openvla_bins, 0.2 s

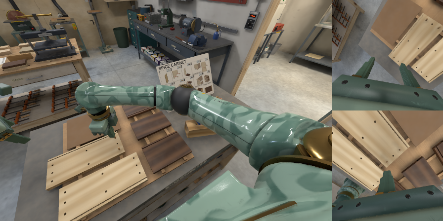R -229 101 535, 1 71 71, 2 -71 71, 0. L -474 68 401, -19 42 89, 78 61 -13, 70. Base. Head -30 45. Camera 1475, 0 -71 -71

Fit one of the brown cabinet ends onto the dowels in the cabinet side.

128 119 119 128 128 128 0 128 119 118 128 128 128 162 128 128 128 128 128
